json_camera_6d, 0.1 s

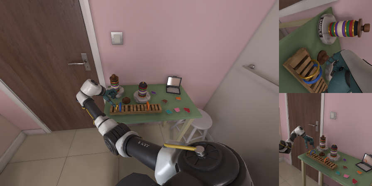R -171 60 742, 58 68 45, -10 -48 87, 56, tips 15 -2 124, 15 95 126, 6 44 74, -10 40 66, -21 39 59. Head -41 38. Camera 650, 5 -75 -66
{"arm": {"position": [-0.171, 0.060, 0.742], "rotation": [-0.810, 0.548, 0.209, -0.104, -0.485, 0.869], "gripper": 0.056, "thumb": [0.015, -0.002, 0.124], "index": [0.015, 0.095, 0.126], "middle": [0.006, 0.044, 0.074], "ring": [-0.010, 0.040, 0.066], "little": [-0.021, 0.039, 0.059]}, "head": [-0.722, 0.662]}

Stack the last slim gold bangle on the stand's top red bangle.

{"arm": {"position": [-0.171, 0.062, 0.748], "rotation": [-0.799, 0.557, 0.225, -0.095, -0.487, 0.868], "gripper": 0.056, "thumb": [0.015, -0.002, 0.124], "index": [0.015, 0.095, 0.126], "middle": [0.006, 0.044, 0.074], "ring": [-0.010, 0.040, 0.065], "little": [-0.021, 0.039, 0.059]}, "head": [-0.721, 0.661]}
